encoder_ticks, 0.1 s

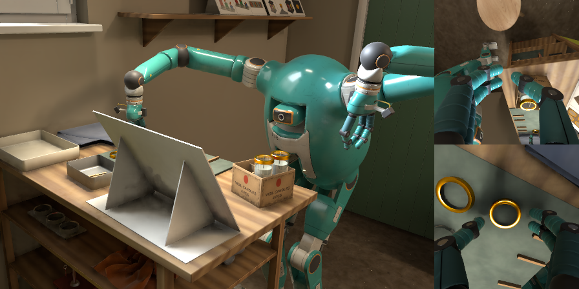R joints 100 85 -87 87 -79 76 -14, 531 -414 48, 0 -1 -100, -79 -61 0, 68, tips 0 -43 146, 12 42 146, -12 42 147. L joints 97 120 -59 123 -54 93 27, 320 370 216, -7 -16 -98, 99 -9 -6, 12, tips 0 16 146, 12 -14 146, -12 -14 146. Torso joints 416. Base. Camera 1279 912 546, -63 -71 -32, -76 65 4
3191,3015,1058,3043,1145,2913,1887,68,0,-43,146,12,42,146,-12,42,147,3150,3411,1375,3451,1436,3103,2352,12,0,16,146,12,-14,146,-12,-14,146,416,0,0,2048

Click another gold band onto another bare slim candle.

3177,3004,1056,3037,1139,2897,1888,68,0,-43,146,12,42,146,-12,42,147,3150,3411,1375,3451,1436,3103,2352,12,0,16,146,12,-13,146,-12,-13,146,416,0,0,2048
